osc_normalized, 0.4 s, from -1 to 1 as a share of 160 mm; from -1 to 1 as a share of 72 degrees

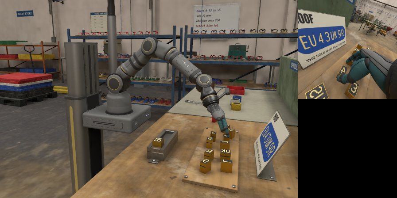R 619 -190 62, 40 8 -91, 19 -98 0, 31, tips 13 10 104, 13 69 105, 5 37 63. Base. Camera 650 -1090 385, -35 91 -22, 93 36 0

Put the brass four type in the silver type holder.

[-0.005, -0.004, -0.111, 0.000, 0.000, 0.000, 0.45, -0.002, 0.037, -0.001, 0.000, -0.041, 0.000, 0.000, 0.000, 0.000, 0.000, 0.000, 0.000]
